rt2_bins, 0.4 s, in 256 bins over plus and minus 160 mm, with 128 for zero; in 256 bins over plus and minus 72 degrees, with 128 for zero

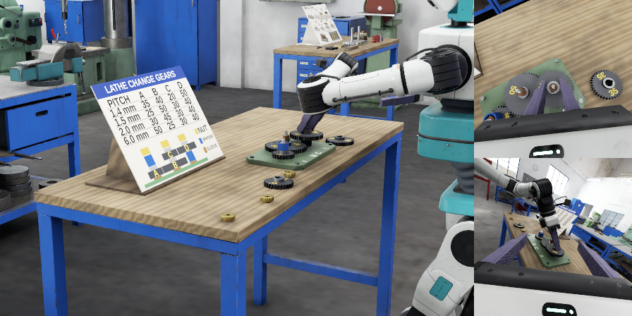R 367 -179 1035, 56 82 -7, 81 -54 22, 128. L 525 -45 935, 54 -19 -82, -33 -94 1, 32. Base. Camera -395 2007 1441, 48 -84 -26, -87 -50 0

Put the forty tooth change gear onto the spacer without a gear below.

0 128 128 128 128 128 128 0 129 128 125 128 128 128 255 128 128 128
